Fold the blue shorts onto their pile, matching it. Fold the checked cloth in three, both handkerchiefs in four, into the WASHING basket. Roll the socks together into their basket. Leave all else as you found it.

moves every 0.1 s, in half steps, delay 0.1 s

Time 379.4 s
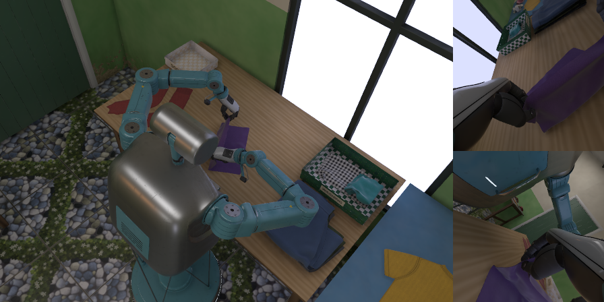C555 R495861499470585542412458521000t514544622i521555624m505554624e572825418 L508860555480598505405479523000t515455622i522444625m504447624e424805557

hold
hold
L500500500498500501500
hold
R504502500499500503500 L504502500501500502500
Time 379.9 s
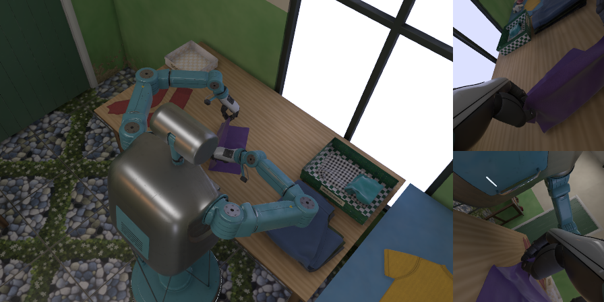C555 R495861499470585542412458521000t514544622i521555624m505554624e572825418 L508860555480598505405479523000t515455622i522444625m504447624e425805557

R511506499497498503500 L512506501502500504500
R521512502496498506500 L521512503502500508500
R529516502497496508500 L530518504503500512500
R536520501495496509500 L538520502504500514500
R538522502494496511500e492520488 L542522500504500514500
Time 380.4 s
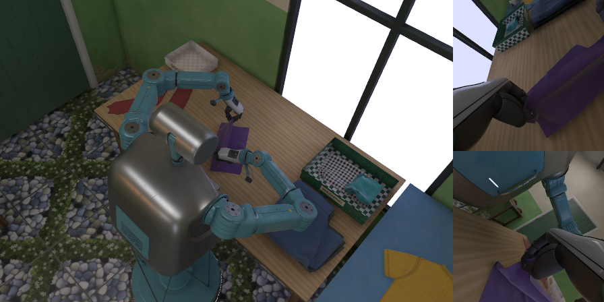C555 R501864499464585539414454520000t514544622i521555624m505554624e571830415 L514864556472596507407471523000t515455622i522444625m504447624e435805555

R540526501494496511500 L542524500504500514500
R541526499494496511500 L542528500505500515500
R540528497494496511500 L542528500505500515500
R539528498496496511500 L541528499504500514500
R536528497496496511500 L539528498503500512500
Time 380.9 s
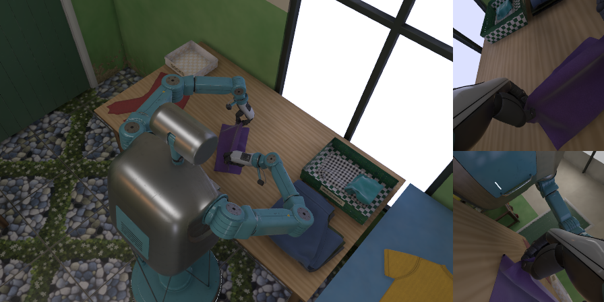C555 R512871499453582534418446519000t514544622i521555624m504554624e568836413 L525871556459591510412458522000t515455622i522444625m504447624e454808548

R534528498496496511500 L536528497505500511500
R531526497497498508500 L531524497505500511500
R524520495498498505500 L524518495503500507500
R514514496497498503500 L516512497502500504500
L506506499501500502500
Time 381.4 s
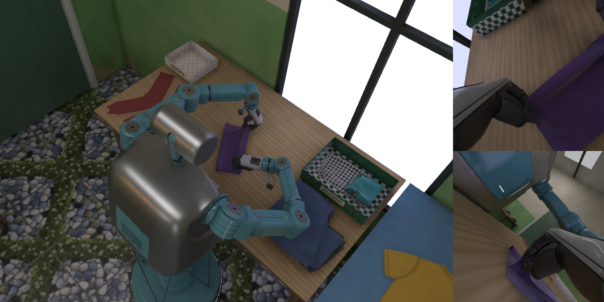C555 R518876498447579531422440519000t514544622i521555624m504554624e566839413 L532876555452587512415451520000t515455622i522444625m504447624e467810539

R502500499500500500500
hold
hold
hold
R498500501 L498500501
Rt503512496i499489496 Lt502491497i498510496m500502499
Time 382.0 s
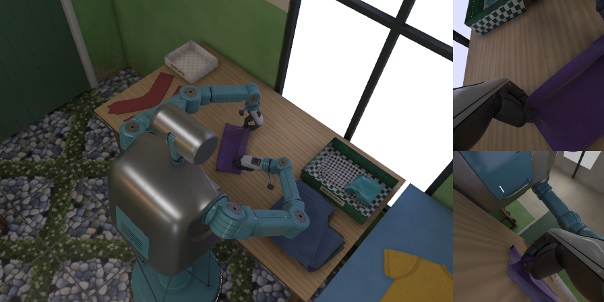C555 R519877498447579530422440519000t514544622i521555624m504554624e566840413 L532877555452587512416450520000t515455622i522444625m504447624e468810538

R498500501497498499500t503507498i499492498m500499500 L496500502499500498500t501501500i499504498m500498500
R498500501t502497501i500500499m500503501 L496500502t500509502i499498500m500495501
Rt502491502i500505500m500506501 L496500502498500496500t500512502i500496500m500493501
R498500501499500498500t502491502m500505501 L496500502t500510502m500495501
R498500501497498497500t501488502i500508502m500507501 L497500499498500496500t500509501i500494500m500494500
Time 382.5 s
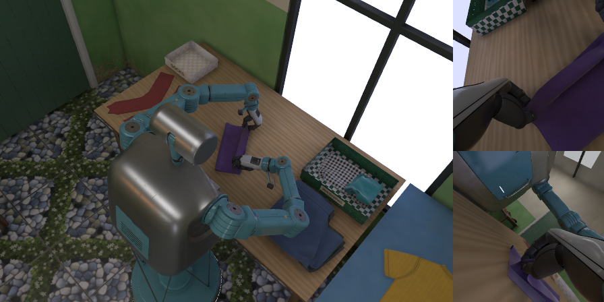C555 R518877498447580529422441519003t515539623i521557624m504557625e566839414 L531877555453588511415452520007t515464624i521442625m504441625e466811540

Rt500494501i500504501m500503501 Lt500503500i500497500m500498500
Rt500494500i500505500m500505500 L498502501499500498500t500505500i500494500m500494500
R502500499498500496500t500499500i500501500m500502500 L500502500498500496500t500502500i500498500m500498500
R506500499495500494500t500496500i500504500m500504500 L502500499498500492500t500505500i500495500m500494500
R511498499494500492500t500498500i500502500 L508498498497500488500t500502500i500498500m500498500
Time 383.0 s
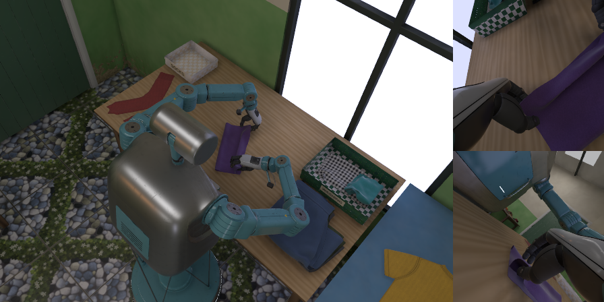C555 R518877498449582526420443520019t515530624i521564625m504564625e567838415 L531877555456589510413455521020t515471624i521435625m504435625e463811541

R518498496491500491500t500496500i500504500m500504500 L514498498497500484500t500505500i500495500m500495500
R525498493491500491500t500498500i500502500m500502500e514476502 L520500495496500482500t500502500i500498500m500498500
R526498495493500490500t500497500i500503500m500503500 L518500496495500485500t500505500i500495500m500495500
R523498498493500490500 L514500498495500485500t501503500i500498500m500498500e488500508
R515496500491504489500t500497500i500503500m500503500 L509494500497498484500t501504500i500496500m500497500e478498515
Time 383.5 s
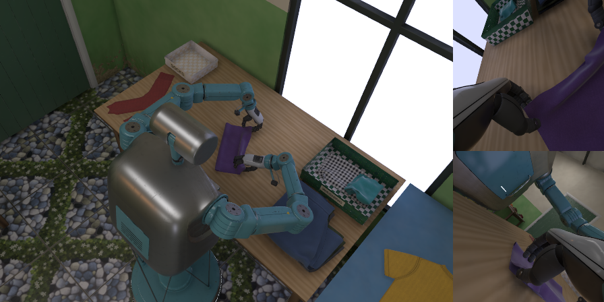C555 R524876497456587521415452523027t515526624i521568625m504568626e569833416 L536877554469595507408468522031t515476624i521430625m504430625e460812544

R508488503491510491500 L501488502497498484500i500498500e470498521
R503476503490516493500t500496500i500503500m500503500 L496476500495498485500t500503500i500498500m500498500
R503466503490518493500t500498500 L493464503495496485500i500498500m500498500
R503458503492516493500t500497500i500503500m500503500 L490458502498496486500
R501456502492514493500 L488456503499498487500t500501500
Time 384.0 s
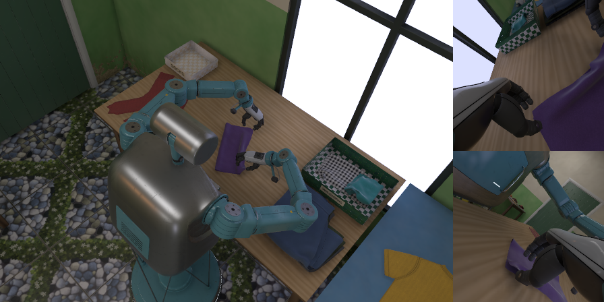C555 R526872497464592517415460535034t515522624i521571625m504572626e572828414 L536872554481598504404481521038t515479624i521427625m504427625e453811548

R500462500493512494500t500497500i500502500m500502500 L488462503498498490500t500501500m500499500
R500472500496508495500 L491470504497498493500
R500484500497504499500i500501500 L495484503
hold
hold
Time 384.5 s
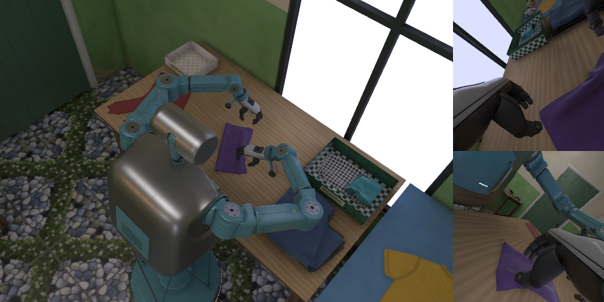C555 R527864497470594516417466545040t515519624i521574625m504574626e575821412 L534863555490599502403489520040t515480624i521426625m504426625e445809552

hold
R500498504499504498500 L494496505499500498500
R499494507499510498500t500499500i500501500m500501500e504484498 L487492510500500496500
R496492511497516497500 L479486516499500494500
R496490511496522495500i500502500m500502500 L476482520498500492500
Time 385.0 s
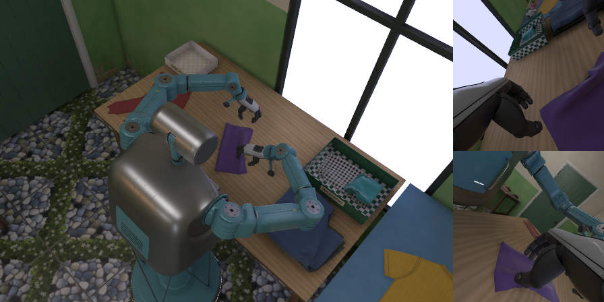C555 R527862499472595516420468551041t515519624i521575625m504575626e576819412 L531862557492600502402492520040t515480624i521426625m504426625e441808553

R495492513496524495500t500499500i500501500 L471480524498500490500
R496492515495526494500t500498500i500501500 L468480526498500490500
R494492516495526494500 L466480527498500490500
R495492518495526494500i500501500m500501500 L466482527498500490500
R493494519496528495500i500501500 L468484526497500488500
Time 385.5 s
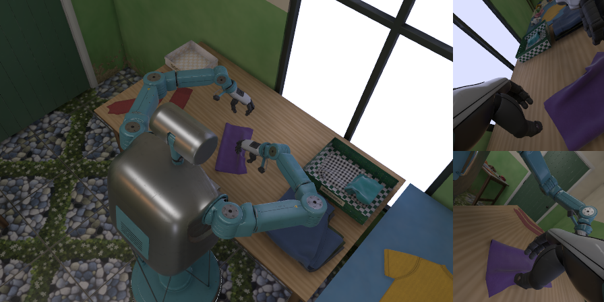C555 R526861502481597517431474568044t515517624i521576625m504576626e577813413 L524857563501600500402501520040t515480624i521426625m504426625e432808555

R493496519494528496500t500499500i500502500m500501500 L467486524497500488500
R492498517493526494500e499458522 L465488525498500490500
R490498518495526494500t500498500m500501500 L465492525498500490500e460498503
R491498519496528495500i500501500 L465494525498502490500
R491498519494528496500i500501500m500502500 L465496525498502490500
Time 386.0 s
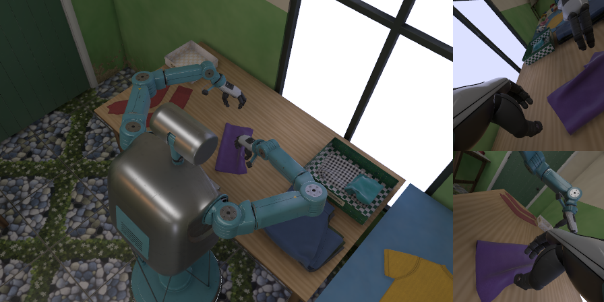C555 R524860508491598516451482585047t515516624i521578625m504578626e576803419 L515853570512599498403512520040t515480624i521426625m504426625e418809556

R492500521494528496500 L466500522498502492500
R491500524495528498500t501499500i500501500 L466502522497504493500
R492504521496528500500 L464500523497504495500
R492504521496528500500i500501500 L464500521497504495500
R489506523496528500500t500499500 L465500519498506492500
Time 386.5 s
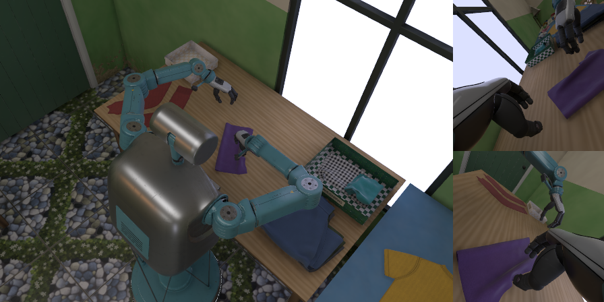C555 R522861513496599512475487596050t515515624i521579625m504579626e574805426 L506853576518598495404519523040t515480624i521426625m504426625e410811556

R489506525496528500500i500501500m500501500 L464500521498506492500
R489510525495528498500t500499500 L462500522497506495500
R489510525497526497500t500499500i500501500e477506541 L463502519497504495500
R488510526497526499500t500499500i500501500 L463500519498504492500
R488512526496528500500t500499500i500501500m500501500 L462502518497506495500
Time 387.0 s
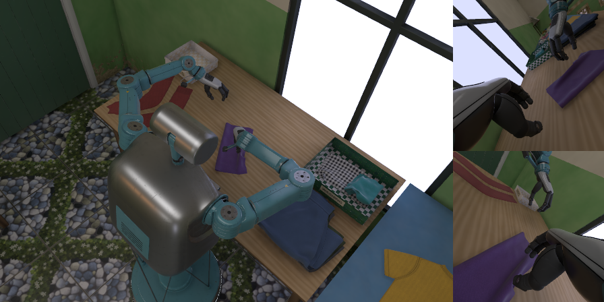C555 R519863519499600509497491600051t515514624i521580625m504580626e569807434 L497853580524597493407525527040t515480624i521426625m504426625e405813555

R488514526495526498500t500499500 L464500517497506495500
R489514523495524498500 L467500515497504495500
R491510519497518499500 L473500513497502495500
R492506512497514499500 L480502509498502496500e490494498
R496504506 L491500504
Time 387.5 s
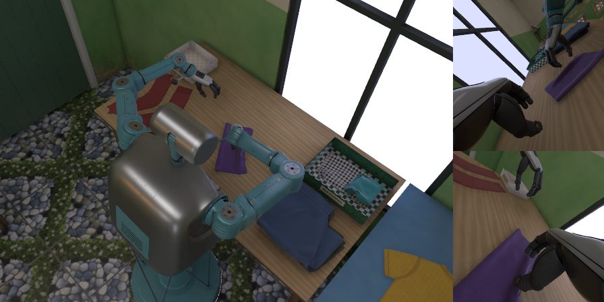C555 R516866525501600505519495598053t515513624i521581625m504581626e561810445 L488854584529595490410531530040t515481624i521426625m504426625e400813553

R499502503500502500500
L500500500
hold
R502500499
R511502499
R523504498
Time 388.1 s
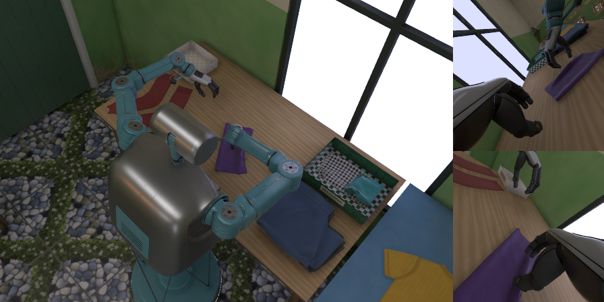C555 R516866526501600505520495598053t515513624i521581625m504581626e561811445 L488853585529595490410531530040t515481624i521426625m504426625e400813553

R536506497498502501500
R542508496
R544510495498502501500
R542514496497502499500e514496483
R539514498497502499500
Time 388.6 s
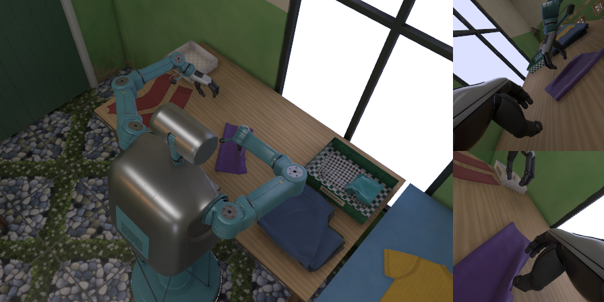C555 R527868525501600503521497598053t515513624i521581625m504581626e565811440 L488853585529595490410531530040t515481624i521426625m504426625e400813553

R532514498498502501500
R524518495498502501500
R516520497498502501500
R510524498
R508526498
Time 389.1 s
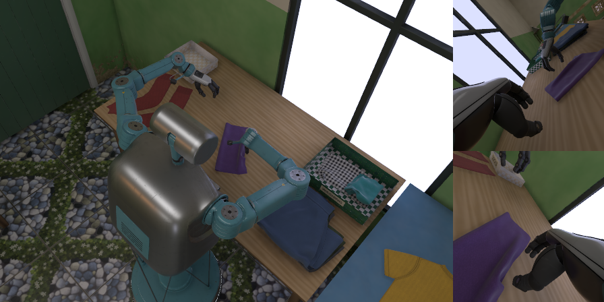C555 R533872524500600501523498597053t515513624i521581625m504581626e566812438 L488853584529595490410531530040t515481624i521426625m504426625e400813553

R506524499
R502520499
R496512502
R492506502
R486502504
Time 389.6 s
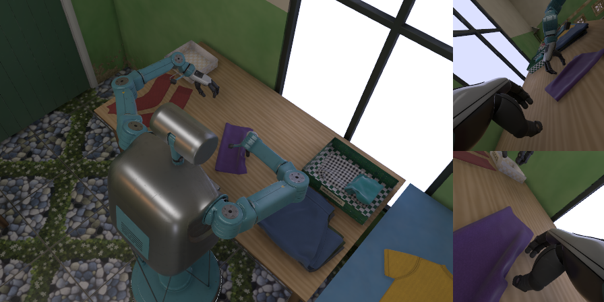C555 R534878524500600501523499597053t515513624i521581625m504581626e566816438 L488853585529595490410531530040t515481624i521426625m504426625e400813553

R480502505
R477502506
R476502505
R476502505e488496517
R475500507
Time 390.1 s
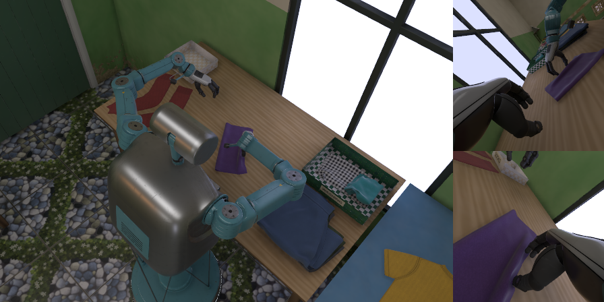C555 R528879525500600501523499597053t515513624i521581625m504581626e563816441 L488853585529595490410531530040t515480624i521426625m504426625e400813553

R477500506
R478502504
R480502505
R478502506
R477502506
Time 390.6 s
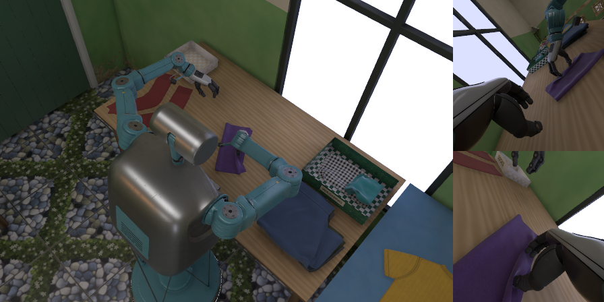C555 R522879526500600501523499597053t515513624i521581625m504581626e560817444 L488853585529595490410531530040t515481624i521426625m504426625e400813553

R478502506
R478502506
R478502506
R478500506
R478500506
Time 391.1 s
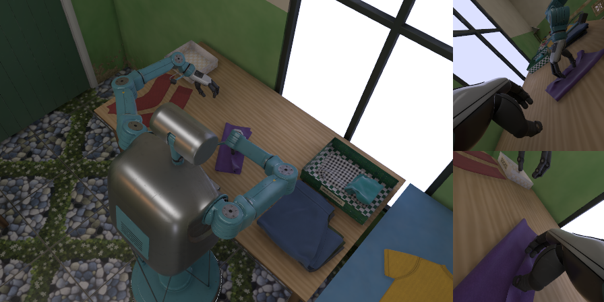C555 R517879528500600501523499597053t515513624i521581625m504581626e557818447 L488853585529595490410531530040t515481624i521426625m504426625e400813553

R482502504
R487502501
R494500501
hold
hold
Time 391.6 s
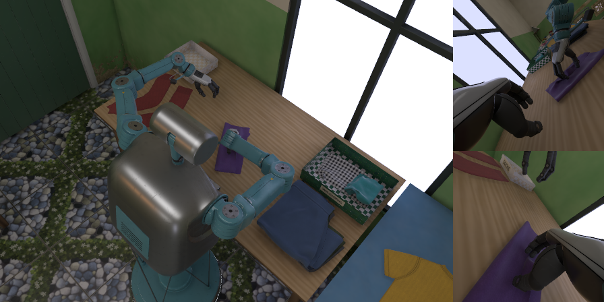C555 R513879529500600501523499597053t515513624i521581625m504581626e555819449 L488853585529595490410531530040t515481624i521426625m504426625e400813553

hold
R496500502
R492500502
R487498500
R484498499
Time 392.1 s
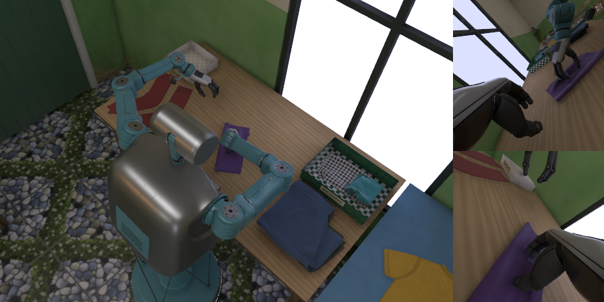C555 R512879529500600501523499597053t515513624i521581625m504581626e555819450 L488853585529595490410531530040t515481624i521426625m504426625e400813553

R486500498
R488500499
R492500497
R497500497
R505502496
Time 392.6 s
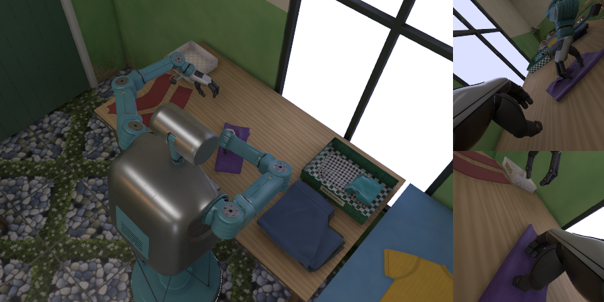C555 R509879528500600501523498597053t515513624i521581625m504581626e553819451 L488853585529595490410531530040t515480624i521426625m504426625e400813553

R510502493
R513502490e512494492
R514502487
R516502488
R516500491
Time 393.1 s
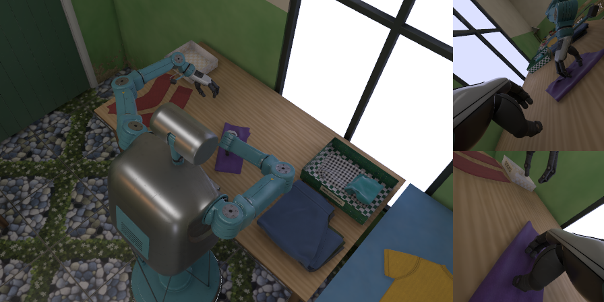C555 R512880526500600502523498597053t515513624i521581625m504581626e556819449 L488853585529595490410531530040t515481624i521426625m504426625e400813553

R516500492
R518500492
R518500492
R519500493
R522500494
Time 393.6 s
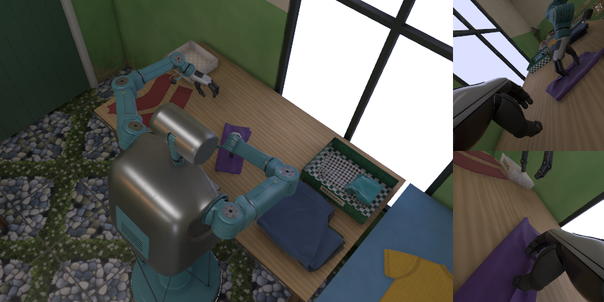C555 R517880524500600502523498597053t515513624i521581625m504581626e560818445 L488853585529595490410531530040t515481624i521426625m504426625e400813553

R522500494
R523500494
R523500494
R524500495
R521500497
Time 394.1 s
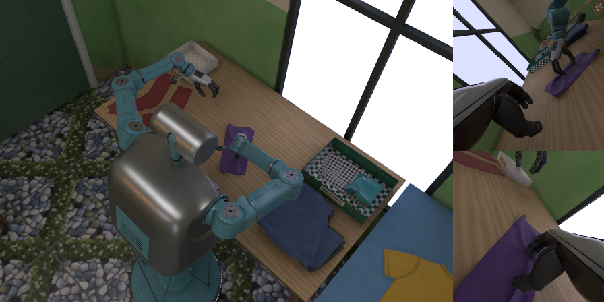C555 R523880522500600502523498597053t515513624i521581625m504581626e563818441 L488853585529595490410531530040t515481624i521426625m504426625e400813553

R518500496e508490494
R514500498
hold
hold
R500500500
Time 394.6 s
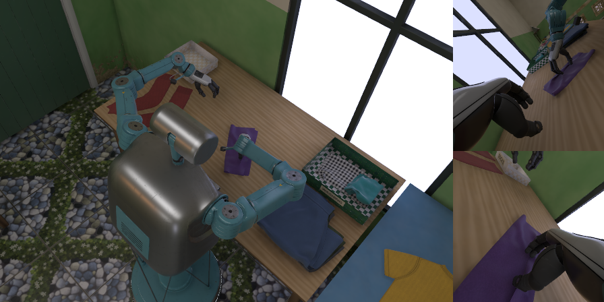C555 R526880522500600501523498597053t515513624i521581625m504581626e564817440 L488853585529595490410531530040t515481624i521426625m504426625e400813553

hold
L500502496t500499500
L502504479t500495500i500503500m500501500
L505506458501498497500t500498500i500502500m500502500
L508508437499498494500t500497500i500502500
L511510420498498492500t501491498i500506499m500504499
L514514410497498493500t500498500i500503500m500503500
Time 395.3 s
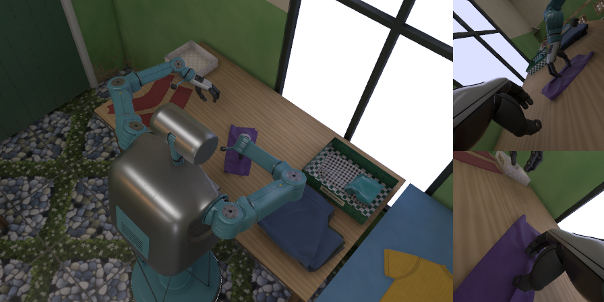C555 R526880522500600501523499597053t515513624i521581625m504581626e564817440 L489855574532594490410533529035t515477624i521428625m504427625e392813551

L515516407497496493500t500496500i500503500m500502500
L516518411498496490500t499502501
L517520417498498490500t500498500i500504500m500504500
L519520423496498491500t500498500
L522520428496496491500t500496500i500504500m500504500e499504498
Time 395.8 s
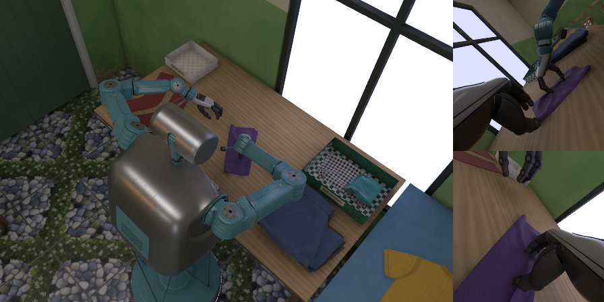C555 R526880522500600501523499597053t515513624i521581625m504581626e564817440 L493859553538592490412540526027t515473624i521432625m504430625e387814548

L523520434498496490500i500503500m500504500e507504501
L525520440498498492500m500501500
L529522447497498493500t499500500m500501500
L532524454497496493500t500497500i500504500m500504500
L533524461499496494500t500496500
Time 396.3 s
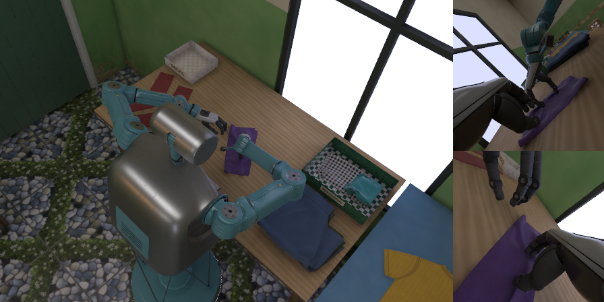C555 R526880522500600501523499597053t515513624i521581625m504581626e564816440 L501865535546588489415548521019t515470624i521437625m504435625e390817549

L536524464500500496500i500504500m500505500
L540526468i500501500m500501500
L543528474t500493498i500505498m500502499
L537528481t500499500i501500500m500500501
L529528487t500495498i500504499m500502499
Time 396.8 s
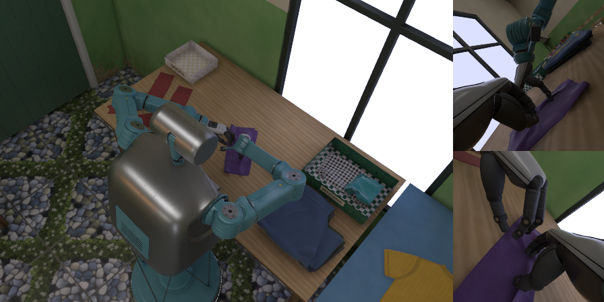C555 R526880522500600501523499597053t515513624i521581625m504581626e564816440 L510871527549587488416550521010t515465624i521442625m504440625e399824550

L516524492t501490497i499507498m500504499
L505520497t500501500i500499500m500501499
L500518500t500496499i500501499m500502499
L500518500t499506502i500496501m500500501
L500514500t500499500i500501500
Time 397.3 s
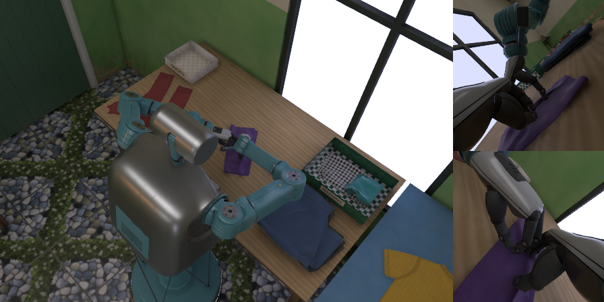C555 R526880522500600501523498597053t515513624i521581625m504581626e564816440 L514878525548587489416550521001t516459622i521445624m504443624e403830548

L500510500t501493498i500505499m500502500
L500508500t502485495i499510497m500505498
L500506500t500503501i500497501m500500501
Lt499508503i500496502m500498501
hold
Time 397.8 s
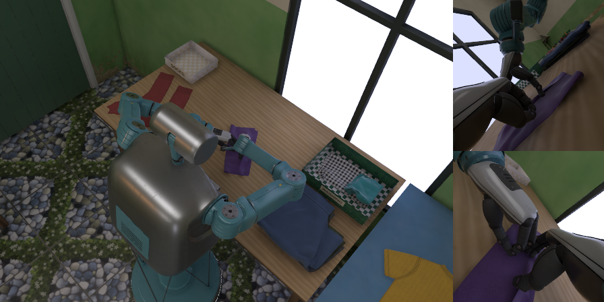C555 R526880522500600501523499597053t515513624i521581625m504581626e564816440 L514880525549587489416550521000t515456622i521446624m504446624e403831548

hold
Lm500499500
R502500499 Lt500505501
R506500499
R510500498 Lt500506501
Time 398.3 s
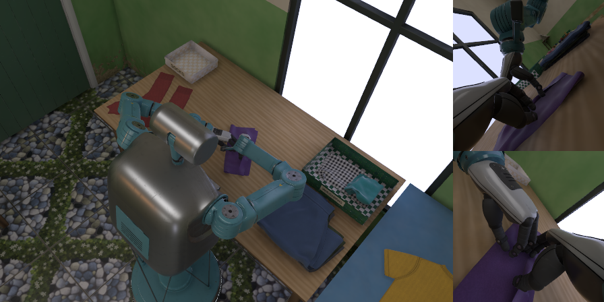C555 R526880521500600501523499597053t515513624i521581625m504581626e564816439 L515880525549587489416550521004t515461624i521443626m504442625e403831548

R512500497 Lt500506501
R514500498 Lt500507502
R518500496
R518500496 Lt500507502
R518502496
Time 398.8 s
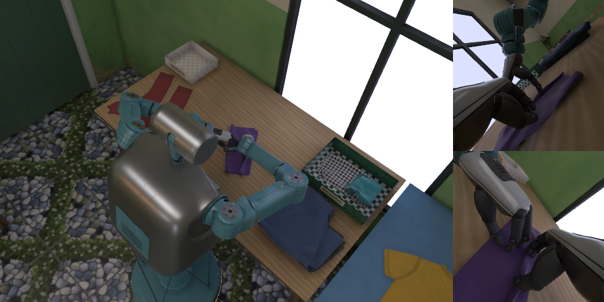C555 R530880520500600502523498597053t515513624i521581625m504581626e566816437 L515880525549586489416550521005t515462624i521443626m504442625e403831548

R520502495
R520502495i500501500 Lt500507502
R518500496 Lt500508502
R518500496
R518500496
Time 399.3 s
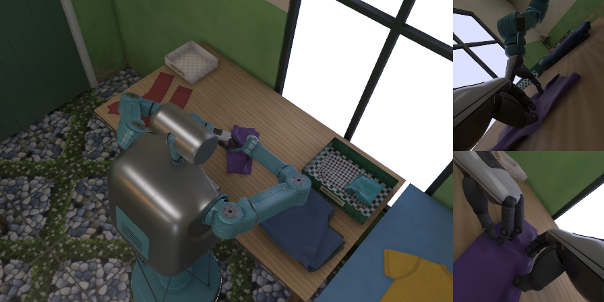C555 R535880519500600501523498597053t515513624i521581625m504581626e568816435 L515879525549586489416550521006t515463624i521443626m504442625e403831548

R518500496
R518500496 Lt500508501
R516500497
R514500498 Lt500508501
R510502498 Lt500508502
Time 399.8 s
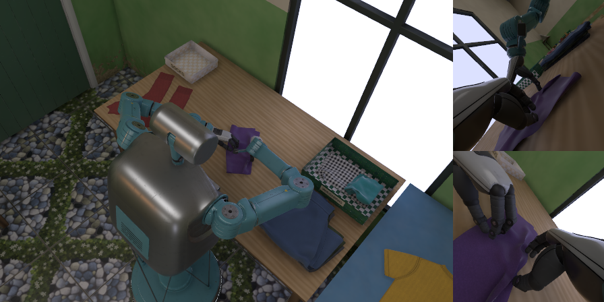C555 R539880518500600502523498597053t515513624i521581625m504581626e569815432 L515879525549586489416550521007t515464624i521443626m504442625e403831548

R506502499
hold
R502500499
hold
hold
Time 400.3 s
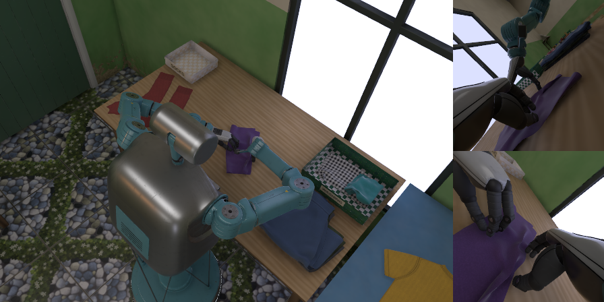C555 R541880518500600501523499597053t515513624i521581625m504581626e570815431 L515879525549586489416550521007t515464624i521443626m504442625e403831548

R499492498500496500500i500499500 L496500502
R500484496500490500500t500501500m500499500 L495494504t500509502i500499500m500499500
R500474491500482500500i500498500 L494486505500500504500
R499468487500476500500t500502500i500498500m500498500 L492480506i500498500m500498500
R498464486502474499500t500504500i500497500m500498499e515464480 L492474506502500504500t500500499m500499500
